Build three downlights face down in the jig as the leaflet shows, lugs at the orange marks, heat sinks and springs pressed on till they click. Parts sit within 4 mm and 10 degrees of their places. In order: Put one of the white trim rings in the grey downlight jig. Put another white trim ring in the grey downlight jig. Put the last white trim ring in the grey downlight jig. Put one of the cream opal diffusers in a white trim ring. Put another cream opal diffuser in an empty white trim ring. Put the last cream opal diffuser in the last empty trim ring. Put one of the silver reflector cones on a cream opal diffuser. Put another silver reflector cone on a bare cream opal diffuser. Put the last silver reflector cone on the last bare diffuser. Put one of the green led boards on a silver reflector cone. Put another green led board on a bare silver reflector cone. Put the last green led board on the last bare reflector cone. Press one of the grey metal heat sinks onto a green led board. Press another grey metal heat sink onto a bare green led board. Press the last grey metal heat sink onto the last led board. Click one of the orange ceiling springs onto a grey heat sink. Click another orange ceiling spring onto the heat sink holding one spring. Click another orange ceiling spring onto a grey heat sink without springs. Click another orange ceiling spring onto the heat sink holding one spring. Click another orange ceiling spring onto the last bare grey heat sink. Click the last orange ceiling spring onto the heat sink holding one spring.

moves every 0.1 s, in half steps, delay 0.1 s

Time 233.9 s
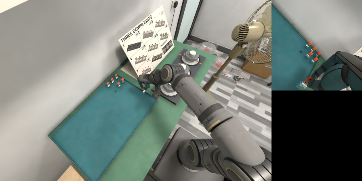C560 R507634329497600503421496561000t512533604i514546606m505538553e561582245

R641502519
R639504537499502502500
R635504549
R633512557500502500500
R629522559
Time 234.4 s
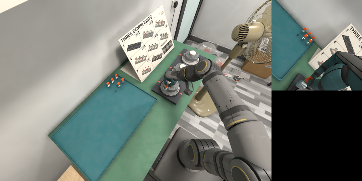C560 R534634333496600503421495561000t513533605i514546606m505538553e564583241

R608540550
R573562534
R538568518
R514560507
R503538502
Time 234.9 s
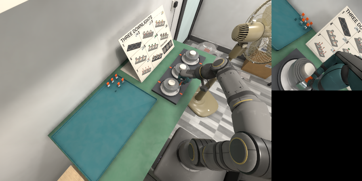C560 R555643343496600503421495562000t513533605i514546606m505538553e565581252

hold
hold
R499502502
hold
hold
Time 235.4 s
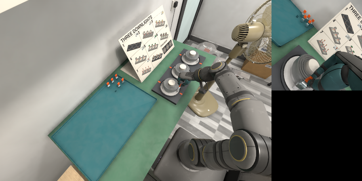C560 R555648343496600503422495562000t513533605i514546606m505538553e566581254

hold
R499502502498498499500
R499504502
R499506502
R497506501
R497506501
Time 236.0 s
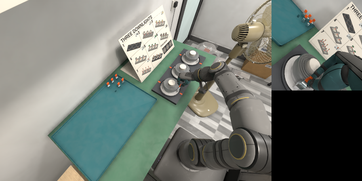C560 R555649343497600502421496561000t513533605i514546606m505538553e566581255

R499506502
R499506502
R499508502
R499510502
R499510502
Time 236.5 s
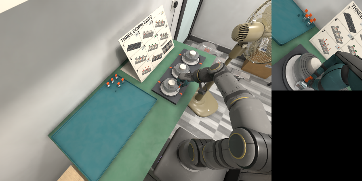C560 R555651343497600502421496561000t513533605i514546606m505538553e566581255

R499512502
hold
R500506500
hold
hold
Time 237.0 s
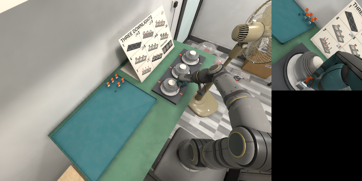C560 R555652343497600502421496561000t513533605i514546606m505538553e566581256

R499500502
hold
R499500502498500499500t503516493i503483493
Rt503521491i504479490
R499502502t503521490
R499506502t503521490i504478489
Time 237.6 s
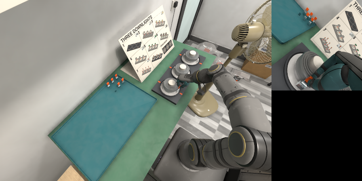C560 R555653343497600502421497561000t513533604i513546606m505538553e566581256

R499510502
R500512500
R500516500
R499518502
R499520502
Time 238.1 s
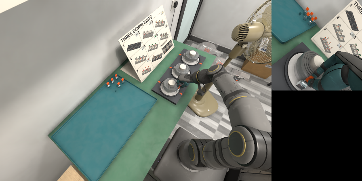C560 R555653343497600502421496561000t513534604i514546606m505538553e566581256

R499520502
R499500502
hold
hold
hold
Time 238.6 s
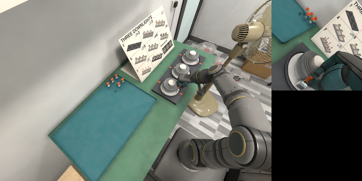C560 R555653343497600502421497561000t513534604i514546606m505538553e566581256

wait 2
R499500502t501511496i501488496
R499498502t499500500i500499500
Rt500499500i500501500
R499496502t500499500i500501500
R499490502t500499499i500502499
R499480502t500498499i500503499
R496472499t500494500i499506500m500499503
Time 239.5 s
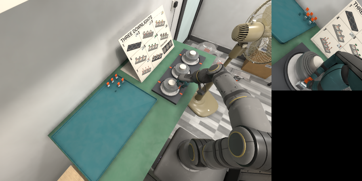C560 R555652343497600502421497561000t513530604i514548606m505538553e566581256

R488468497t500494500m500498504
R464464486t500496500i499504500m500499506
R436464474t500499500m500500505
R407472460498500499500
R386480451m500501503
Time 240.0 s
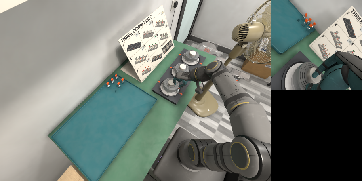C560 R548645340497600502421497561007t513525604i513554605m506536559e565581251

R376490449m500500502
R371496453
R368500463500500500500m500500501
R365502475
R363502493498500499500
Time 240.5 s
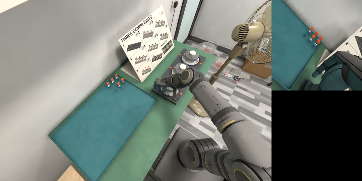C560 R521643330499600501421498562007t513525604i513554605m506537562e565583241

R360502508498498499500
R363500526
R365500538
R369500550
R372502559
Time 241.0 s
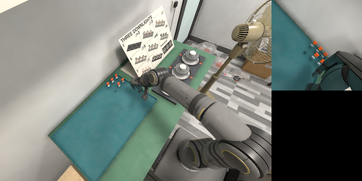C560 R495643332500600500421500561008t513525604i513554605m506537562e561581255

R373500565500500500500
R373502565
R375506566500500500500
R379514566e419570605
R391522560e419574586
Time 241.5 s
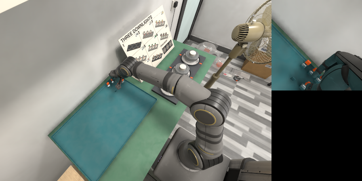C560 R464643346501600499420501561008t513525604i513554605m506537562e551587283

R411530551
R441534535
R468532522
R488522511
hold
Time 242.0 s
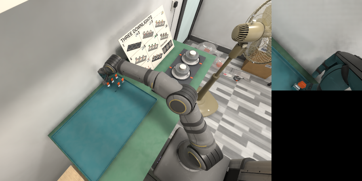C560 R449649354501600499420501561008t513525604i513554605m506537562e537601297

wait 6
R502500501
hold
hold
R502498501
hold
hold
R500500500
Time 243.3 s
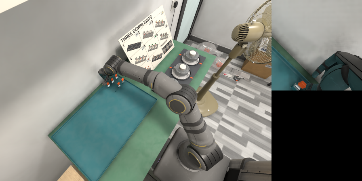C560 R449650354500600500421500561008t513525604i513554605m506537562e536601297

R498500496 B500498500
R494500494 B500496500
R492498490 B500493500
R489498488 B500492500
R488498482 B499490500
R484500480 B499488500
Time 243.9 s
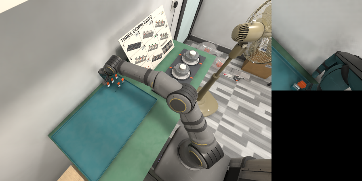C560 R449650355500600500421500561008t513525604i513554605m506537562e537601298

R482500476 B499486500
R481500475 B500485500
R477500473 B500484500
R478498471 B500483500
R478500471 B499483500
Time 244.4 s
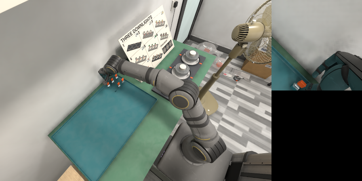C560 R449650355500600500421500561008t513525604i513554605m506537562e539601302

R478498471 B499483500
R477500470 B499483500
R478500471 B500484500
R480500472 B500485500
R481498475 B500486500
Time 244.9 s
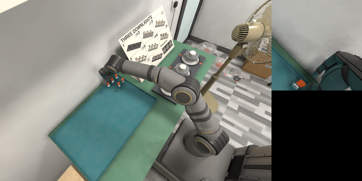C560 R449650355500600500421500561008t513525604i513554605m506537562e542601306

R482498476 B499487500
R486500481 B499488500
R488500482 B499490500
R489500488 B500492500
R492498490 B500495500
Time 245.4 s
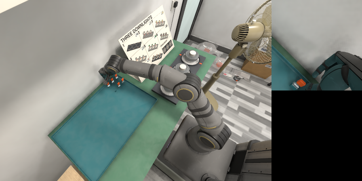C560 R450650355500600500421500561008t513525604i513554605m506537562e543601309

R494498494
hold
hold
hold
R498510499
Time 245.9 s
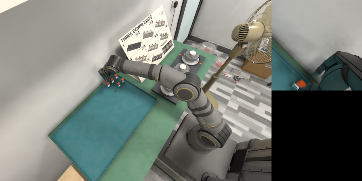C560 R449650355500600500421500561008t513525604i513554605m506537562e543601310

R498520496500498500500
R498530496
R501532498
R500530500499498502500
R502522501
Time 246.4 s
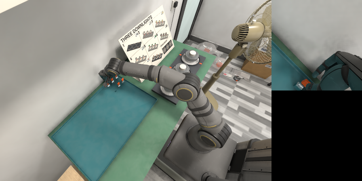C560 R449654354500600500420500560008t513525604i513554605m506537562e543602310

hold
R502504501
hold
hold
R500500500t500504500i500496500
hold
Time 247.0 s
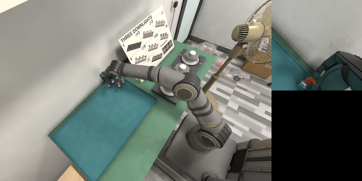C560 R449657354500600500420500559008t513525604i513554605m506537562e543602310

R500500500t500504500i500496500
Rt500504500i500495500
Rt500504500
Ri501495500
Rt500504500i501495500
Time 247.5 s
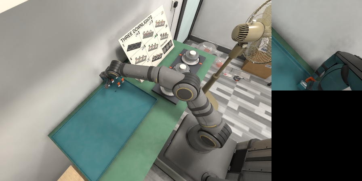C560 R449657354500600500420500559000t513531604i513548606m506537562e543602310

Rt500502499i501496499
Rt501507498i501493497m500500498
Rt501510496i502490495m500500497
hold
Rt501512496i501490496m500500497
